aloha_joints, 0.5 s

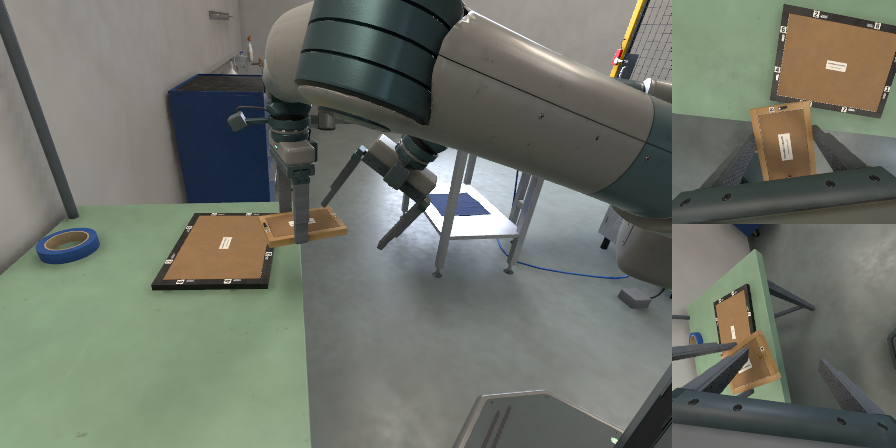R joints 99 -12 -93 95 -114 82 -1, 546 265 119, 49 19 -85, -79 -32 -53, 128. L joints 120 48 -124 95 109 -78 99, 628 356 124, 0 -1 -100, 87 -50 0, 99. Torso joints 615. Camera 194 788 460, 53 -70 -48, -78 -62 3
[2.087, 0.836, -2.165, 1.654, 1.901, -1.354, 1.726, 0.78, 1.722, -0.208, -1.629, 1.661, -1.994, 1.436, -0.025, 1.00, 0.615]

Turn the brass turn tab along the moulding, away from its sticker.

[2.087, 0.836, -2.164, 1.653, 1.901, -1.354, 1.725, 0.66, 1.700, -0.212, -1.653, 1.663, -2.020, 1.424, -0.011, 1.00, 0.615]
